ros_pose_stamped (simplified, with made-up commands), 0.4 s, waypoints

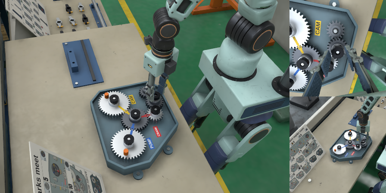R 299 -32 101, 0 0 -100, -91 -41 1, 40. Base. Camera 605 551 828, -27 -60 -75, -94 34 7
pose: {position: {x: 0.2986, y: -0.0319, z: 0.1013}, orientation: {x: 0.841, y: -0.541, z: -0.001, w: 0.003}}
gripper: {position: 0.0402}
base: {forward: 0.0000, left: 0.0000, turn_left: 0.000}

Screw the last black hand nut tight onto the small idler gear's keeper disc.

pose: {position: {x: 0.2986, y: -0.0318, z: 0.1014}, orientation: {x: 0.841, y: -0.541, z: 0.000, w: 0.002}}
gripper: {position: 0.0182}
